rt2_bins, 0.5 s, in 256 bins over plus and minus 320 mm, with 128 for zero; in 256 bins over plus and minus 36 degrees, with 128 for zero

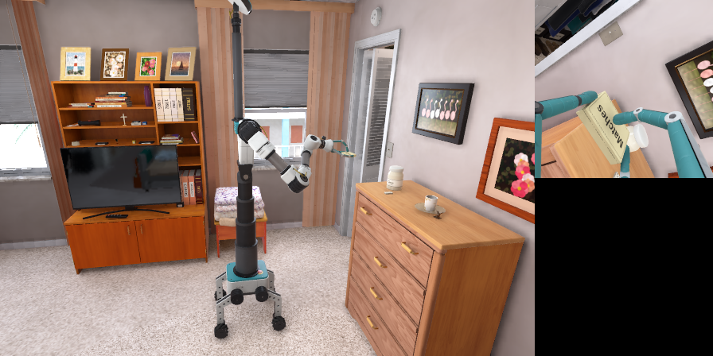R 712 -14 231, 96 13 -24, 24 -83 50, 69, tips 0 -50 199, -10 -5 188, -52 32 200. Base. Camera -170 -1873 669, 16 94 -31, 99 -17 0

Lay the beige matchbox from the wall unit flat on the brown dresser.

0 128 128 128 128 128 128 177 128 128 128 128 128 128 128 128 128 168 107 111
